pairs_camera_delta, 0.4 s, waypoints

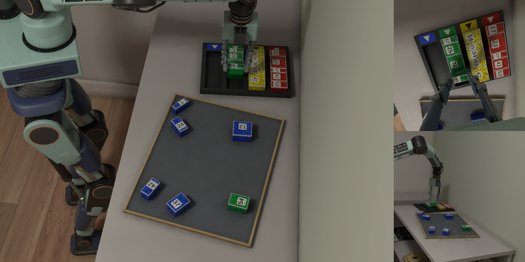R 118 -201 1688, -2 62 79, 100 5 -2, 49. Base. Camera 1288, 2 -62 -79

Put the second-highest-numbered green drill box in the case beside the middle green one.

position x=+0 y=+6 z=+6 rotation rx=+0.5 ry=+0.1 rz=-0.2 grip=-6 | base forward=+0 left=+0 turn_left=+0.0
